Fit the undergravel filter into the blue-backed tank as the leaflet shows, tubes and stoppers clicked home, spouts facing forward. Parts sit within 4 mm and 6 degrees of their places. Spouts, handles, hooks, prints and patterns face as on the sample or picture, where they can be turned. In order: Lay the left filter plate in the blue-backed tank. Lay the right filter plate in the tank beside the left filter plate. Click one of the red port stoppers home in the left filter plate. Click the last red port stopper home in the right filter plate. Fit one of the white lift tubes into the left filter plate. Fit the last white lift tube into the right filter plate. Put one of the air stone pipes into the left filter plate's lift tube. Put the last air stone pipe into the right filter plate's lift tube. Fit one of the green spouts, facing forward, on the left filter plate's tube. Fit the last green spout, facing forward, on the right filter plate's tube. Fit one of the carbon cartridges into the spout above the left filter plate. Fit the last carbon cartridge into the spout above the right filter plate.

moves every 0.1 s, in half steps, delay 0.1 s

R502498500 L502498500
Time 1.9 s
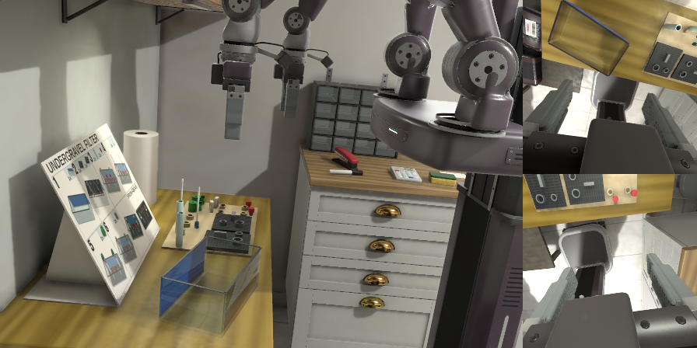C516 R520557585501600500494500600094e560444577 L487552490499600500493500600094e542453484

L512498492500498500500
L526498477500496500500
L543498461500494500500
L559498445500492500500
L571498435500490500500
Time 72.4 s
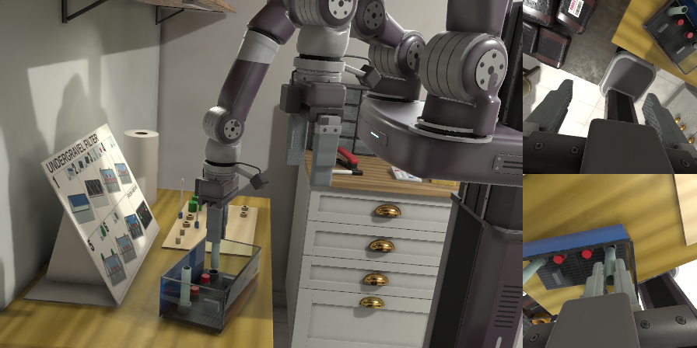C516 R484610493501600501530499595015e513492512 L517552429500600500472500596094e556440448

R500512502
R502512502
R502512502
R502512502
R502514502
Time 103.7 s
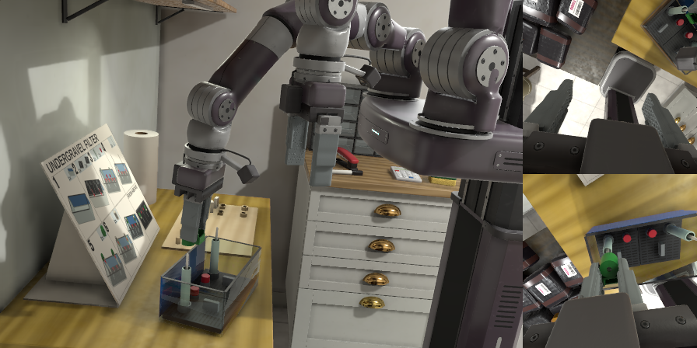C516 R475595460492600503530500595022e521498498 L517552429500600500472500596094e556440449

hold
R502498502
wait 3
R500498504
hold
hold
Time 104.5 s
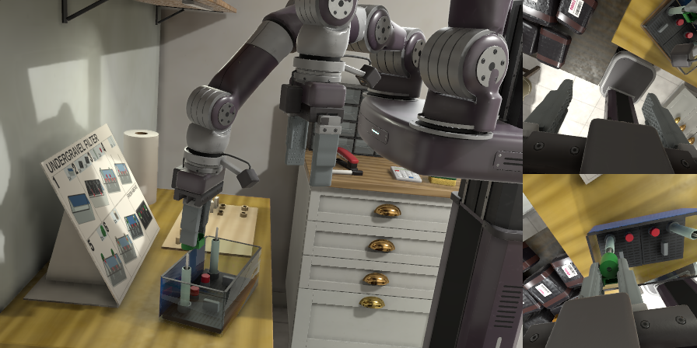C516 R475596460492600503531500595022e521498498 L517552429500600500472500596094e556440448

hold
R502506502500498500500
R502514502502498502500
R502524502
R504532502
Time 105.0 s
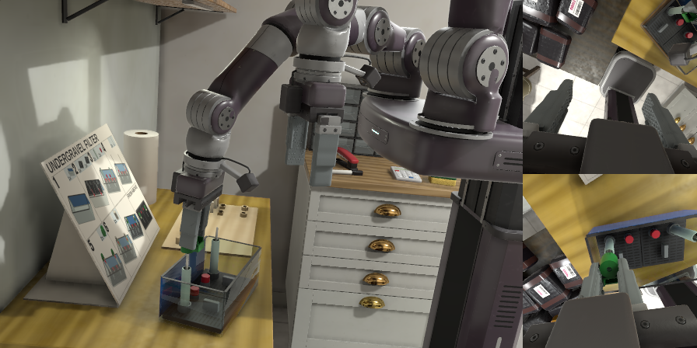C516 R475599460491600504530499595022e521502497 L517552429500600500472500596094e556440448

R502530500
R502524502
R502516502
R502514502
R502516502
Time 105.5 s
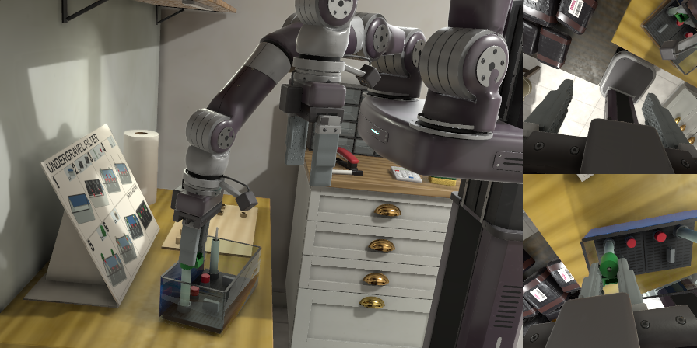C516 R475606460491600504530499595022e520508497 L517552429500600500472500596094e556440448

R502520502
R502522504
R502524504
R502516504
hold
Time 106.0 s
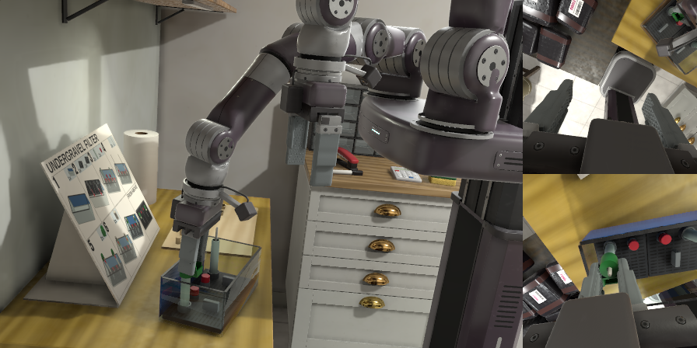C516 R475609460491599504530499595022e520512497 L518552430500600500472500596094e556440448

hold
hold
hold
R502506504
R502500504500498498516
R502498504
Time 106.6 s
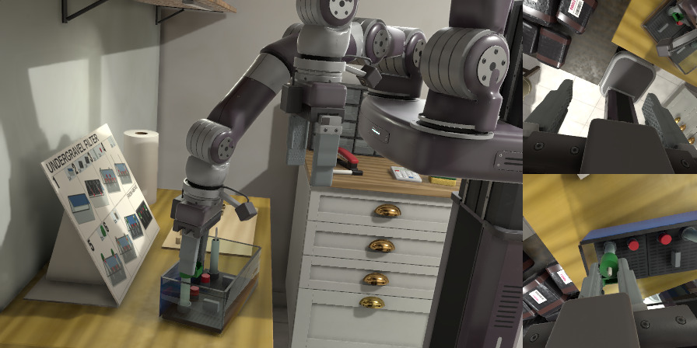C516 R475609460491600504529499596038e520511497 L517553429500600500472500596094e556440448

R500496502500500500500
hold
R504494502
R502480504
R500462508500498500506
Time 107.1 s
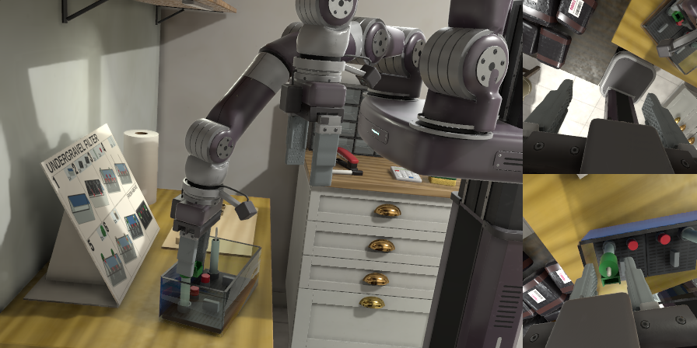C516 R475607460491600504529499596041e520509497 L517552429500600500472500596094e556440449

R501452522
R500450538500498498500
R497462548
R497484552500498498500
R496496564
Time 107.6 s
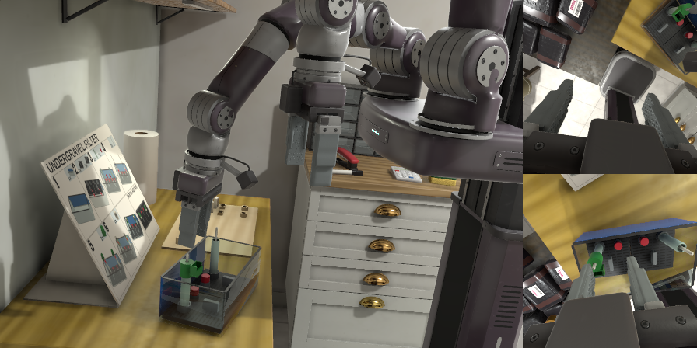C516 R474598470492600503527499596044e518495502 L517552429500600500472500596094e556440448

R495498576500498500500
R494498595500496498500
R492498605500496498500
R491500609500496498500
R491502609500496498500
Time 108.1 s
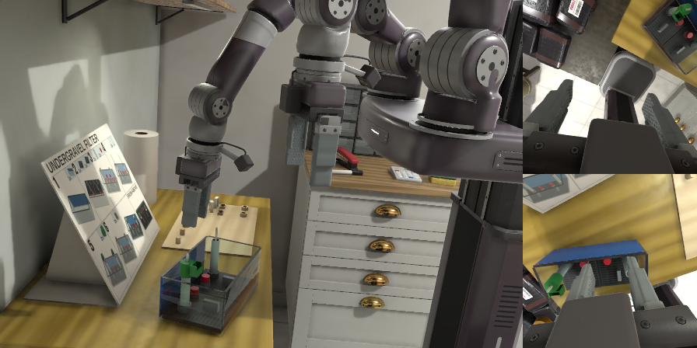C516 R472598495494600502524500597044e512485515 L517552429500600500472500596094e556440448

R493502609502496498500
R493502609502496498500
R491502611
R493504611500496500500
R491504607500496500500
